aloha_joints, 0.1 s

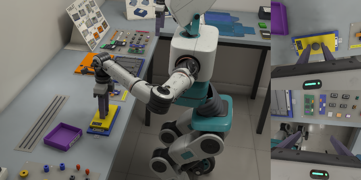R joints 158 79 -120 122 -59 115 -134, 285 -360 963, 0 0 -100, 0 -100 0, 128. L joints 140 80 -126 112 102 -100 34, 370 412 862, 0 0 -100, 7 -100 0, 46. Torso joints 195. Base. Camera -58 1503 1726, 21 -82 -54, -96 -26 2
[2.442, 1.394, -2.195, 1.948, 1.785, -1.738, 0.591, 0.36, 2.754, 1.377, -2.087, 2.123, -1.029, 2.004, -2.331, 1.00, 0.195, 0.000, 0.000, 0.000]

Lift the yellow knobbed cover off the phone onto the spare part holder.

[2.441, 1.394, -2.197, 1.949, 1.783, -1.737, 0.592, 0.17, 2.754, 1.376, -2.087, 2.122, -1.028, 2.005, -2.332, 1.00, 0.195, 0.000, 0.000, 0.000]
